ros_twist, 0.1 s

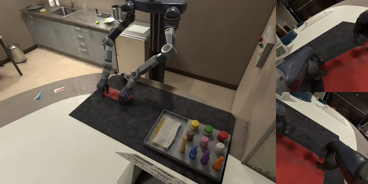R 658 -102 19, 15 18 -97, 99 1 15, 21, tips 15 21 125, 15 70 125, 6 43 74, -10 41 66, -22 40 59. L 658 67 19, 16 -18 -97, -99 1 -16, 18, tips 16 -24 124, 15 -70 126, 7 -44 74, -10 -40 66, -21 -39 60. Base. Camera 1405 709 989, -62 -40 -67, -51 86 -4

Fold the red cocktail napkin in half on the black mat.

right_twist: {linear: {x: 0.015, y: 0.000, z: 0.000}, angular: {x: 0.01, y: -0.07, z: 0.01}}
right_gripper: {position: 0.016}
right_thumb: {thumb_x: 0.000, thumb_y: 0.000, thumb_z: 0.000}
right_index: {index_x: 0.000, index_y: 0.000, index_z: 0.000}
right_middle: {middle_x: 0.000, middle_y: 0.000, middle_z: 0.000}
right_ring: {ring_x: 0.000, ring_y: 0.000, ring_z: 0.000}
right_little: {little_x: 0.000, little_y: 0.000, little_z: 0.000}
left_twist: {linear: {x: 0.007, y: -0.008, z: -0.001}, angular: {x: 0.00, y: 0.00, z: 0.00}}
left_gripper: {position: 0.017}
left_thumb: {thumb_x: 0.000, thumb_y: 0.000, thumb_z: 0.000}
left_index: {index_x: 0.000, index_y: 0.000, index_z: 0.000}
left_middle: {middle_x: 0.000, middle_y: 0.000, middle_z: 0.000}
left_ring: {ring_x: 0.000, ring_y: 0.000, ring_z: 0.000}
left_little: {little_x: 0.000, little_y: 0.000, little_z: 0.000}
cmd_vel: {linear: {x: 0.000, y: 0.000}, angular: {z: 0.00}}
